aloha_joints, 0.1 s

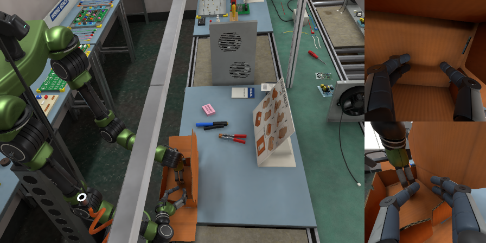R joints 7 10 55 78 -105 -29, 523 -44 89, 49 87 -3, 87 -48 7, 23, tips 0 -20 146, 12 19 147, -12 21 147. L joints -26 13 77 -37 -104 -66, 509 91 20, 7 -1 -100, -4 100 -1, 60, tips 0 39 146, 12 -38 147, -12 -38 146. Torso joints 713. Base. Camera 751 -872 1342, -15 71 -69, 99 10 -11
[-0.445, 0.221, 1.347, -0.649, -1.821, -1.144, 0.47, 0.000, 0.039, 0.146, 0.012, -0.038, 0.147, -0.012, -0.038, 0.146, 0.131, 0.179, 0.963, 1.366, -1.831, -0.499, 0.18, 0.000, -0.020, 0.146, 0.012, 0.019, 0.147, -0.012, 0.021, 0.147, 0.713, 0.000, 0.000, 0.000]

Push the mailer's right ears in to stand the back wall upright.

[-0.429, 0.207, 1.440, -0.646, -1.863, -1.204, 0.48, 0.000, 0.038, 0.146, 0.012, -0.043, 0.148, -0.012, -0.038, 0.147, 0.130, 0.179, 0.957, 1.371, -1.812, -0.516, 0.00, 0.000, -0.002, 0.138, 0.012, 0.005, 0.142, -0.012, 0.007, 0.142, 0.712, 0.000, 0.000, 0.000]
